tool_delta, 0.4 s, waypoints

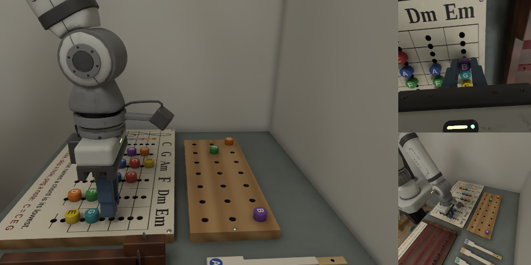R -134 274 384, 0 100 0, 7 0 -100, 21. Camera 305, 1 37 93, 100 -2 0

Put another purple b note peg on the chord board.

R500500504500500500491
